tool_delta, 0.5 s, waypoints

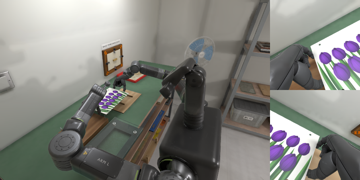R -114 556 957, -10 98 -19, -88 0 47, 45, tips 13 7 124, 14 90 125, 6 44 73, -10 40 65, -21 39 58. L -244 556 709, 10 97 20, 89 0 -46, 45, tips 13 -6 124, 14 -88 125, 6 -43 73, -9 -40 65, -21 -39 58. Base. Camera 652, 1 50 87, 100 -1 0

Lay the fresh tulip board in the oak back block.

R700511555500500499499t502500500i502500500m500500500r500500500l501500501 L300488464500501500499t502499500i501501500m500500500r500500500l500500500 B500500500
